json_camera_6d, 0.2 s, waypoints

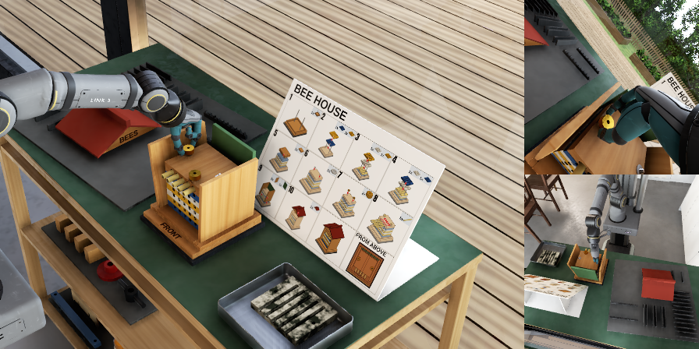R -159 -60 1665, -1 80 60, 65 -45 61, 16, tips 10 18 104, 15 56 105, 5 38 53. Base. Camera 1131, 1 -80 -60
{"arm": {"position": [-0.159, -0.060, 1.665], "rotation": [-0.756, -0.405, 0.515, 0.655, -0.449, 0.608], "gripper": 0.016, "thumb": [0.010, 0.018, 0.104], "index": [0.015, 0.056, 0.105], "middle": [0.005, 0.038, 0.053]}, "base": [0.000, 0.000, 0.000]}

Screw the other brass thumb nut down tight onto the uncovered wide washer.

{"arm": {"position": [-0.158, -0.072, 1.650], "rotation": [-0.756, -0.404, 0.515, 0.655, -0.450, 0.607], "gripper": 0.021, "thumb": [0.012, 0.015, 0.104], "index": [0.014, 0.062, 0.105], "middle": [0.005, 0.036, 0.059]}, "base": [0.000, 0.000, 0.000]}
